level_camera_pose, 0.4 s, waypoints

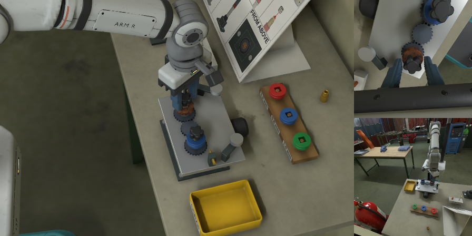R 16 950 752, 0 100 0, -71 0 -70, 38. Camera 1072, 0 81 59, 100 0 0
R504738438500600500429500430038

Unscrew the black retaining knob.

R504737438499600500401499516038
